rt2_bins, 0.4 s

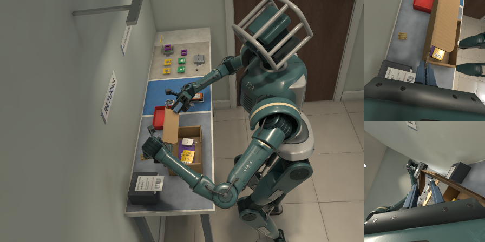R 456 -35 190, 27 94 22, 64 0 -77, 31. L 489 197 180, 0 -53 -85, -100 1 -1, 2. Base. Camera 228 1121 1285, 12 -70 -70, -99 -4 -13

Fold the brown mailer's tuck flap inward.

0 127 127 129 128 134 128 168 128 128 128 128 128 128 255 128 128 128
